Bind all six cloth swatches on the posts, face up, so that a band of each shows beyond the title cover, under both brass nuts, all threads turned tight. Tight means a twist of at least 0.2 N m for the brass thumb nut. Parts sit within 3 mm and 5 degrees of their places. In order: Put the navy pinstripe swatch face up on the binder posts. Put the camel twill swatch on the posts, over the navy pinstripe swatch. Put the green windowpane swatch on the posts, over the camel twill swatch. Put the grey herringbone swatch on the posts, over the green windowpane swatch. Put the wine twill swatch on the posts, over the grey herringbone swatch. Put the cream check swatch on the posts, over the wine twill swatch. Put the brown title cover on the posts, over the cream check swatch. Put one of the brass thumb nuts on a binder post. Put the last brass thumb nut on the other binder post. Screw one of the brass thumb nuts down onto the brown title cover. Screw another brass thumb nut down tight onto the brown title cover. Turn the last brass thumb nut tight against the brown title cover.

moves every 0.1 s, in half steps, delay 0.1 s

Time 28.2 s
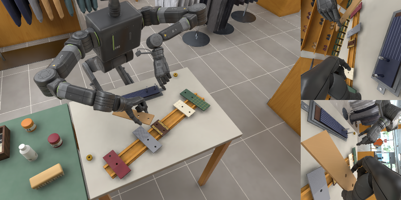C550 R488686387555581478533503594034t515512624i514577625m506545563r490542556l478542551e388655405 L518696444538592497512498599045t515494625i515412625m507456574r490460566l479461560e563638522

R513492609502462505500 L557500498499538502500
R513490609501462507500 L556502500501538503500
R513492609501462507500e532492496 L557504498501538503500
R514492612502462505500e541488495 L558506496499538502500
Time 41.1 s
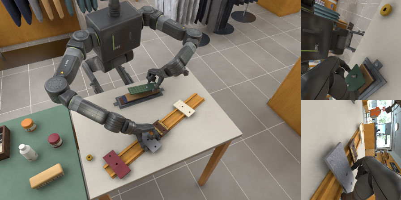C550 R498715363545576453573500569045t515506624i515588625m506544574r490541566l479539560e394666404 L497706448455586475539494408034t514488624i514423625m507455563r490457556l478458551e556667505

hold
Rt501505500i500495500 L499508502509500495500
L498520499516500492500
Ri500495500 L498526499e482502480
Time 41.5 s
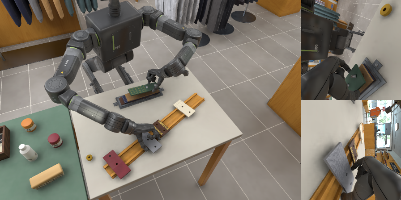C550 R498715364545576453573500569042t515508624i515586625m506544574r490541566l479539560e394666404 L498707448457588478539497408034t515488624i514423625m507455563r490457556l478458551e554667503

Rt500504500i500495500 L500524500
Rt500504500i500495500 L501512503500500500500
Ri500495500
hold
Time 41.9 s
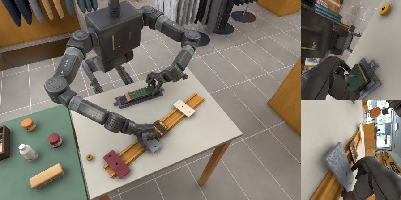C550 R498715364545576453573500569035t515512624i515581625m506544574r490541566l479539560e394666404 L497711448458589482539500408034t515488624i514423625m507455563r490457556l478458551e553668502

Rt501511499i501489499m500500498r500500498l500501498
Rt501519497i502481497m500500497r500500497l501500497
Rt501522497i502479496m500500497
Rt501523496i502477495m500500497r500500497l501500497
Rm500500497r500500497 Lt500488499i501511499
Ri502478496m500500497l500500498 Lt501500500i500501500
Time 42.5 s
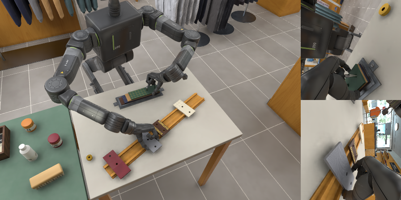C550 R498715364545576453573500569033t515513624i515578625m506544570r490540562l479539556e394666404 L497711448458589482539500408034t515488624i514423625m507455563r490457556l478458551e553668502

Rm500500497r500500497l500500498 L499496502t500501500i500499500
L499494502t500502500i500499500
Rm500500497r500501497l500501498 L499482502t500502500i500498500
R499496502 L501468503t500502500i500498500
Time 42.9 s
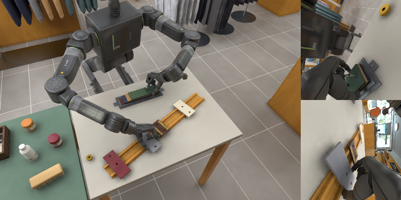C550 R498715364545576453573500569033t515514624i515579625m506544566r490540559l479540553e394666404 L497710448458589482539500408038t515490625i514420625m507455563r490457556l478458551e553667502

Rm500500497r500501498l500501498 L501450503t500506500i500492500m500501504r500500503l500501503
L499432502t500504500m500502507r500501503e500464496
L504430500500492500500i501495500m500502508r500502507l501502506e504462502
Rm500501499r499501499l500501499 L516444494498480499500m500500506r500501504l500501503e512472512
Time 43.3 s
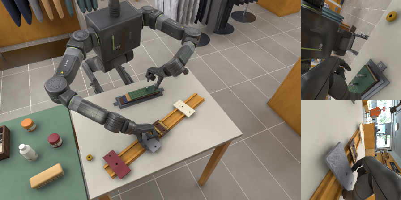C550 R498715363545576453573500569033t515514624i515579625m506544563r490541557l479541551e394666404 L498698447459589481541500409045t515495625i514413625m507457569r490459559l478460554e553661502

L525468487497468501500m500499504e518488520
L528488485499464502500t500499500m500499503r500500502l500500502e520498526
L528496484497462501500e520500526
L528502486497462501500e521504528
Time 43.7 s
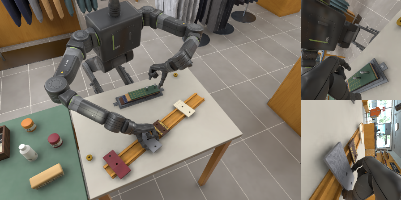C550 R498715363544576453573500569033t515514624i515579625m506545563r490542556l478542551e394666404 L503695444464589471561499421045t515494625i515413625m507456574r490459563l478460557e557660507

R499494502 L527500483497462501500r500500502l500500502
R499490502 L528500484497462501500
R501478503 L528502484497462501500
R501460503 L527500483497464501500r500501501
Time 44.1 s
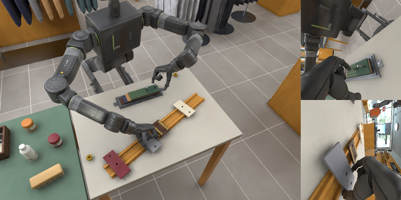C550 R498713363544576453573500569033t515514624i515579625m506545563r490542556l478542551e394665404 L509695439473588461580498440045t515494625i515413625m507456574r490459565l478460559e561660513

R500434504 L527500483497462501500
R500410506 L527500483498462499500l501501500e515494528
R499400519501494503500 L526500485498462499500e513492525
R499404543500484504500 L528500484497464501500e512494522
